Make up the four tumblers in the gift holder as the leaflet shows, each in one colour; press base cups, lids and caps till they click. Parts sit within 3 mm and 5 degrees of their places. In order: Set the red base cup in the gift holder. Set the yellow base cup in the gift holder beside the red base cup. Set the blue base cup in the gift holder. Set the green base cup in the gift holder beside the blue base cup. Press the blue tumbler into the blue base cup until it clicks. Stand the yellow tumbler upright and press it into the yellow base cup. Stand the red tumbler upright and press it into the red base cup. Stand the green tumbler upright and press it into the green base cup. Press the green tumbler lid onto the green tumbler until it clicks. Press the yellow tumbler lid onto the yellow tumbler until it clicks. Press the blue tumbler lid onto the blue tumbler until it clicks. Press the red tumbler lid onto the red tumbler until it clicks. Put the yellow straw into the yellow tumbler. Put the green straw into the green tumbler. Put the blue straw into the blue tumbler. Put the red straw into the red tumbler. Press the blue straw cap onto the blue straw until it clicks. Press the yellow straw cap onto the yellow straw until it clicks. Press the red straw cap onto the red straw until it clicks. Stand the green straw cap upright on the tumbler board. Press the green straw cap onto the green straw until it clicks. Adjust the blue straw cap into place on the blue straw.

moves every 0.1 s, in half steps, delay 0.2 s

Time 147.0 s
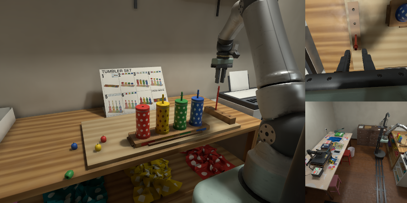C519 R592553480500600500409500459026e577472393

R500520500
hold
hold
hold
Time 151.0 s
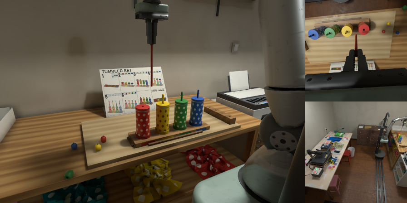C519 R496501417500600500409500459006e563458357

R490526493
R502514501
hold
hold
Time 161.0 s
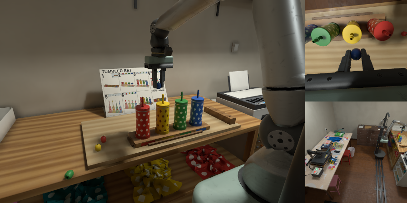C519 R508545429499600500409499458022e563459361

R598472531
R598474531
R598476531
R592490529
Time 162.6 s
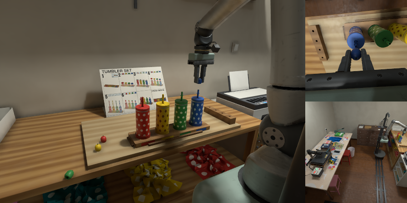C519 R553543443500600500409500458022e574458359

R500522500
hold
R500502500
hold
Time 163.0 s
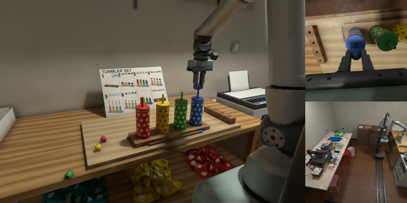C519 R553551443500600500409500458022e573458361

hold
R500508500
R503518499
R503522499
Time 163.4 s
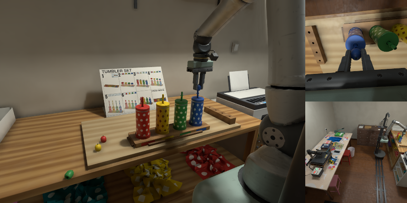C519 R553551443500600500409500458022e573458362

R501520498
R501518498
R501526498
R501526498
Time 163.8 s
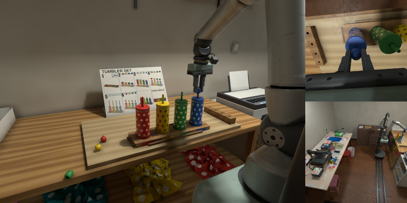C519 R554554443500600500409500458022e572458363

R501524498
R501512498
R501498498
R499486497
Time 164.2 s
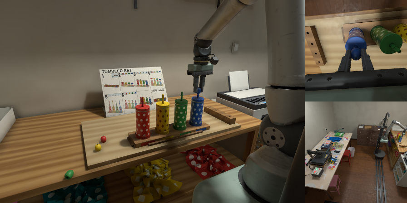C519 R554555443500600500409500458022e572458363

R498476499
R500480500
hold
hold
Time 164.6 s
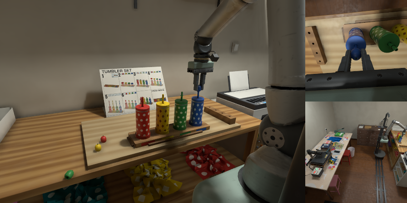C519 R554551442500600500409500458022e573458361

hold
R500508500
R500514500
R500518500
R501516498
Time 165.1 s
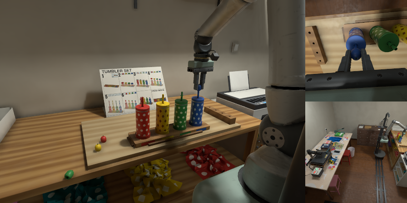C519 R554551442500600500409500458022e573458361

hold
R500502500
hold
hold
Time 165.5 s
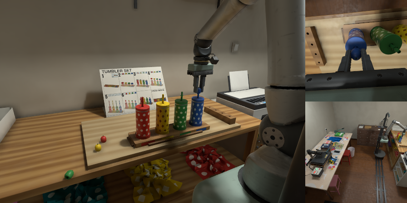C519 R554554442500600500409500458022e572458362

R500502500500500500518
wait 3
R500498500
R500488500
R500474500
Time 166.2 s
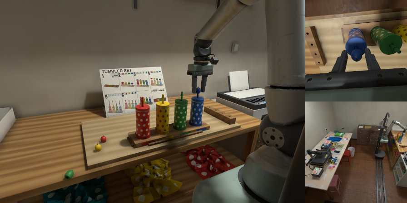C519 R554555442500600500409500458040e572458363

R495454497
R485442494
R454450478
R423468464
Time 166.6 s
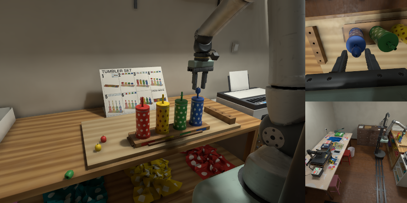C519 R554551442500600500409500458040e573458360

R406484457
R404494456
R404500456
R403502454
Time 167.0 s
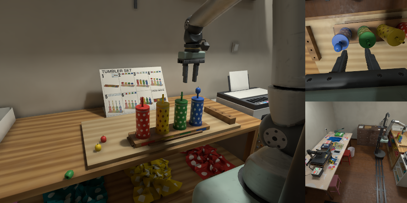C519 R539541435501600500409501458040e573457356

R404502456
R404502456
R403502454
R404502456
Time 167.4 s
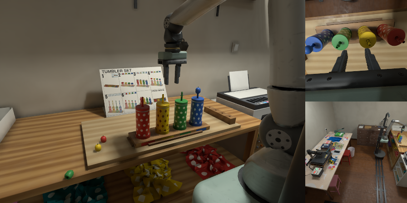C519 R517541426501600500409501458040e569457356

R404502456
R404502456
R404502456
R404502456
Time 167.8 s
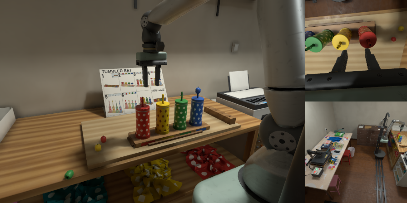C519 R498541417501600500409501458040e561459359

R403504454
R404504456
R405510454
R407520455
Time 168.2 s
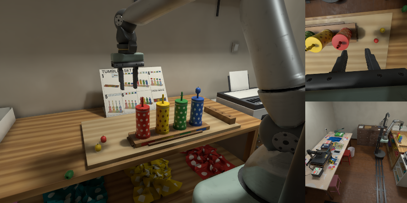C519 R474542406501600500409501458040e550463362

R417540462
R430560468
R450582477
R469596486
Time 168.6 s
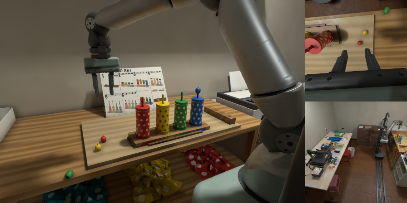C519 R454547396501600500409501458040e536470365

R487604494
R497606498
R502600501502502501500
R502592501
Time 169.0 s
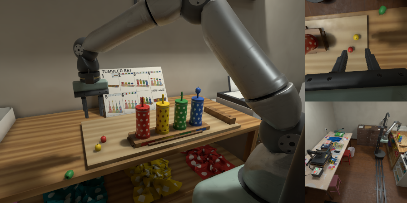C519 R446564393501600500409501458040e526477367

R500566500
R500538500
R500514500
R500504500
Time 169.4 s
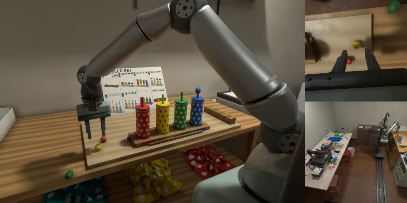C519 R446587393501600500409501459040e521482370

hold
hold
R501522498499498502500
R501546496
R499552497
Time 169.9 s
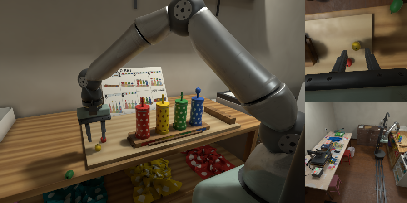C519 R446589393500600500409501459040e520483370

R500542500
R500524500
hold
R500500500
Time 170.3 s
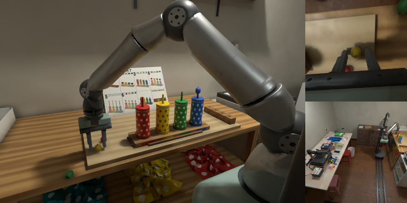C519 R446598392500600500409500458040e517487372

hold
R500500500500500500460
hold
hold
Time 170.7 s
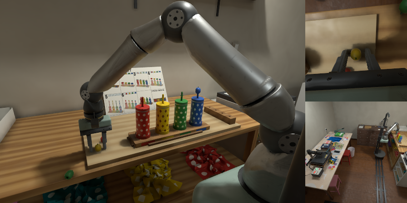C519 R446600392500600500409500458040e516487372

hold
R500498500
R500488500
R500472500
R502446501
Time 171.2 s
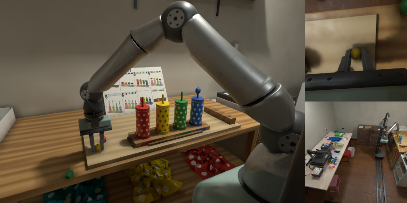C519 R446599392500600500409500458023e516487372

R502420501
R508402503
R517398507
R533402516
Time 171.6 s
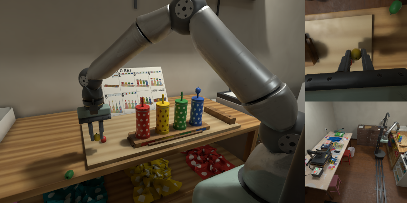C519 R447585392499600500409500458023e521482370

R547408523
R563420529
R574432534
R582442540
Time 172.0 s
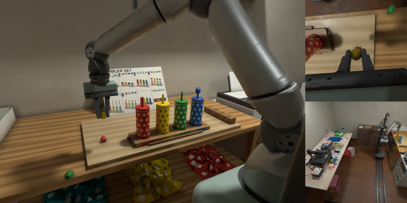C519 R455564396499600500409499458023e532473367

R587450543
R588454542
R588454542
R588452542
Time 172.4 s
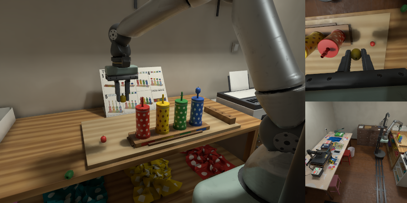C519 R474551405499600500409499458023e547465364

R588452542
R588454542
R588460542
R584478541
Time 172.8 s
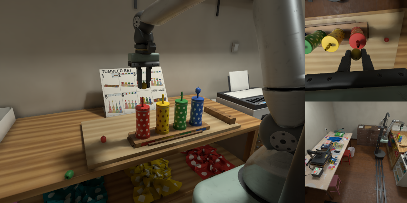C519 R493541414499600500409499458023e560459359

R573500536
R543516522501502498500
R513522506
R500516500
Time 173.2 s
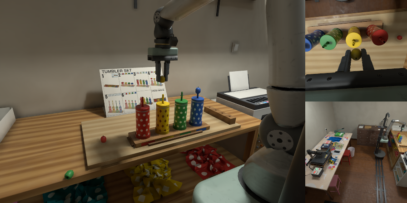C519 R510538422499600500409499458023e567457355

hold
hold
hold
R500518500
R500534500498500499500
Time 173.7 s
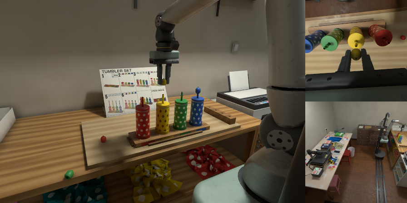C519 R511540422500600500409500459023e567457356

R499540502
R497536501
R500530500
R500522500
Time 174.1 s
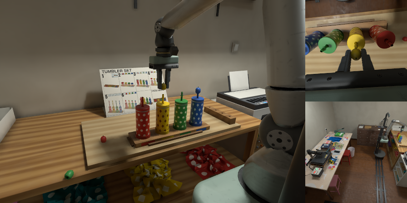C519 R511546422501600499409500459023e566458358

R500512500
hold
hold
R500508500
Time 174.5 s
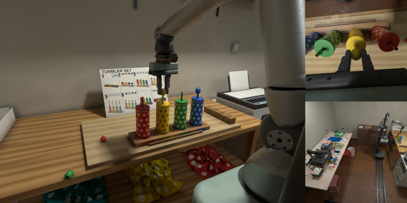C519 R511551422501600499409500459023e565459359

R500516500
R500520500
R503520499
R503520499
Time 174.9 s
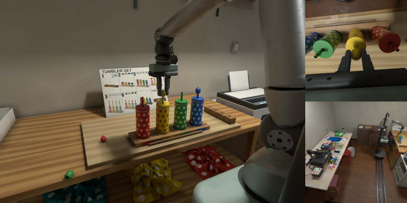C519 R511553422501600499409500459023e565459360

R501526498
R501526498
R501524498
R501512498
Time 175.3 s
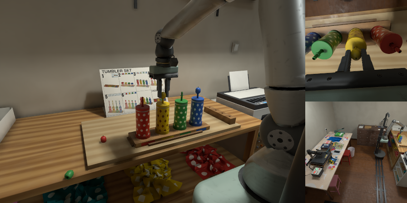C519 R511554422500600500409500459023e564459360

R501500498
R501486498
R500476500
R500480500
hold
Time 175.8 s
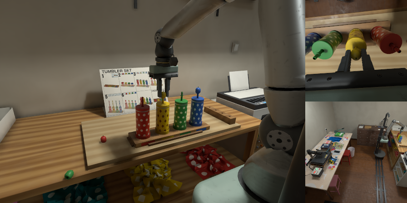C519 R511553422500600500409500459023e565459359

hold
hold
R500508500
R500514500
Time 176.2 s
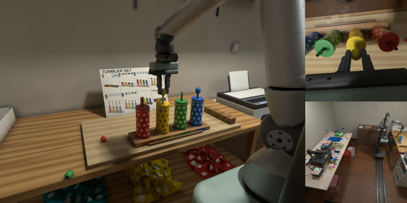C519 R511551422501600500409500459023e565458359

R500516500
R500516500
hold
hold
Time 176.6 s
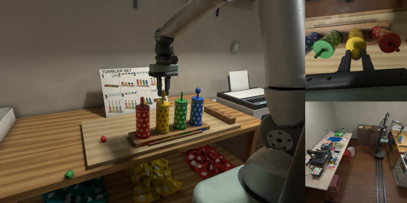C519 R511553422501600500409500459023e565459359

hold
R500500500500500500517
hold
hold
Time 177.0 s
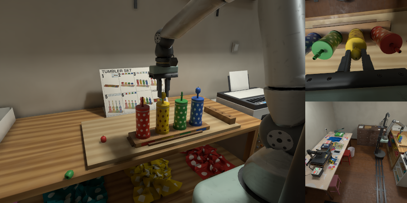C519 R511554422501600500409500459023e564459360

hold
R500496500
R500486500
R500468500
R498450499
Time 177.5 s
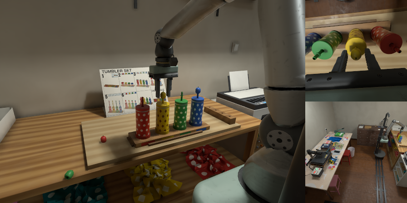C519 R511554422501600500409500459040e564459360

R475452495
R437472486
R412496480
R404510477
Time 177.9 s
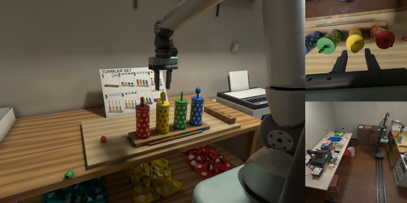C519 R509545422500600500409500459040e566458358

R404520477
R402526476
R404526477
R404526477
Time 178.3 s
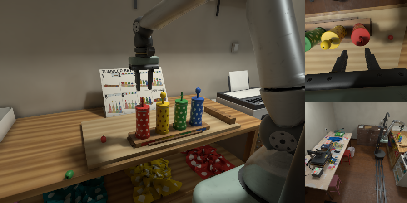C519 R488546417501600499409501459040e556462364

R407530477501498503500
R408536478
R418548482
R427562483
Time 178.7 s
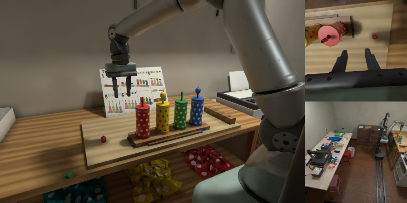C519 R467552412501600499409500458040e542468369

R441576486
R459590489
R477594494
R490592498
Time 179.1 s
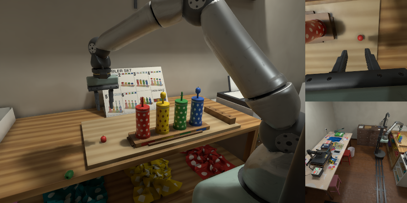C519 R451566408500600500409500458040e528478373

R497576501
R500548500
R502522501
R502508501
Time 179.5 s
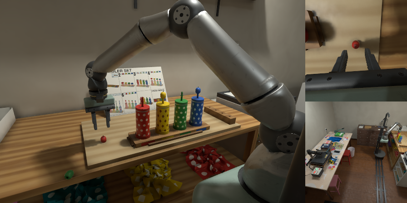C519 R447584407500600499409500458040e521485376

hold
hold
hold
R500524500
R500548500501502498500
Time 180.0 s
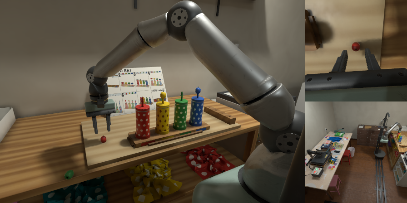C519 R447588408500600500409500458040e520486376

R497554501
R498542499
R500524500
hold
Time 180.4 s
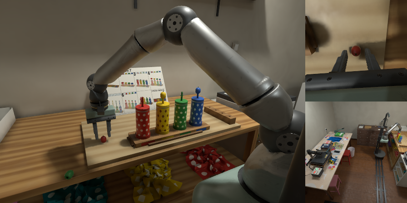C519 R447597408501600500409501459040e517490378

R500500500
hold
R500500500500500500460
hold
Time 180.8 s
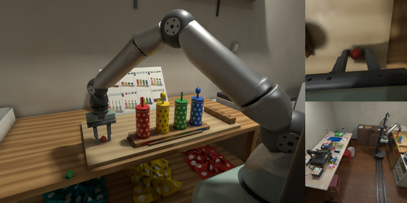C519 R447600408501600500409501459040e516491378

hold
hold
R500498500
R500488500
R500474500
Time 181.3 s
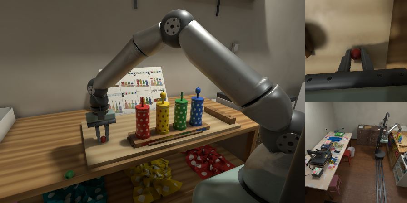C519 R447600408501600500409501459022e516491378

R506450502
R516430501
R532416503
R545412505
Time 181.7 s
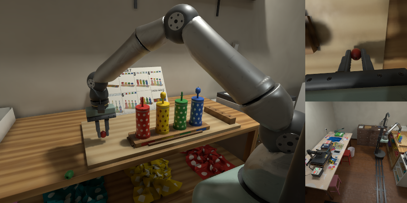C519 R448591408500600500409500459022e519488377

R556412507
R560416508
R561418506
R561418506500500500500
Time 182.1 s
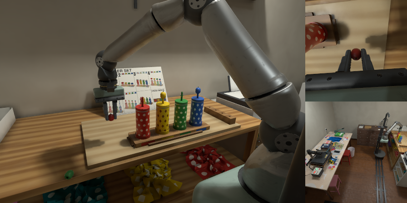C519 R459572409500600500409500459022e530476373

R563418507
R565418508
R563418507
R563422507
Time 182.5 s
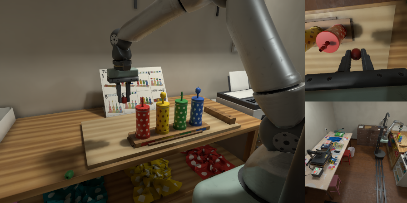C519 R473554410500600501409500459022e545466367

R562440509
R556464507
R534494504
R510514502
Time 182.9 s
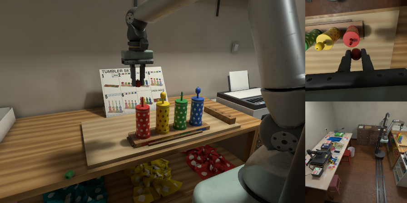C519 R487539412500600501409500459022e557460360

R500516500
R500506500
hold
hold
